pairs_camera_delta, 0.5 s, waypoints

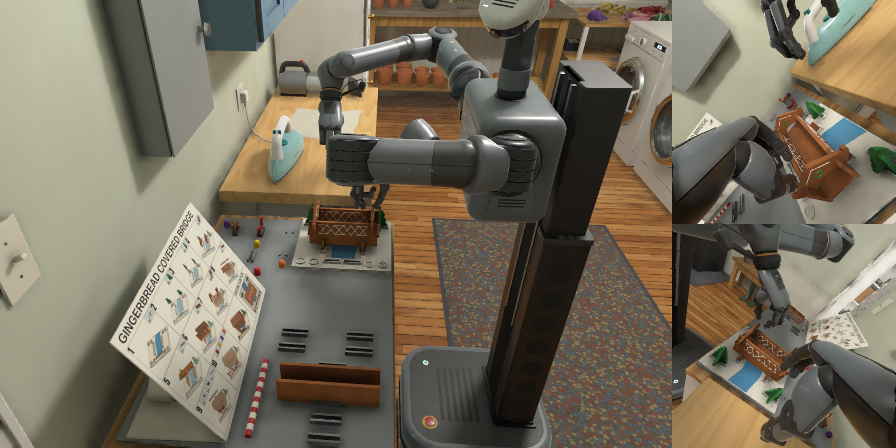R -3 -221 1442, 1 83 56, -9 56 -82, 75, tips 17 1 124, 28 92 125, 6 93 125, -13 40 67. L 90 -56 1306, -6 90 43, 98 12 -12, 18, tips 17 -29 124, 25 -65 125, 6 -64 125, -13 -40 66. Base. Camera 1638, -1 -83 -56

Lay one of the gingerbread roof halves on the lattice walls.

R: position x=+0 y=+0 z=+0 rotation rx=+0.1 ry=+0.0 rz=+0.0 thumb thumb_x=+0 thumb_y=+0 thumb_z=+0 index index_x=+0 index_y=+0 index_z=+0 middle middle_x=+0 middle_y=+0 middle_z=+0 ring ring_x=+0 ring_y=+0 ring_z=+0 | L: position x=-86 y=+120 z=-133 rotation rx=+3.0 ry=+27.0 rz=+14.9 grip=+1 thumb thumb_x=+0 thumb_y=+0 thumb_z=+0 index index_x=+0 index_y=+0 index_z=+0 middle middle_x=+0 middle_y=+1 middle_z=+0 ring ring_x=+0 ring_y=+0 ring_z=+0 | base forward=+0 left=+0 turn_left=+0.0
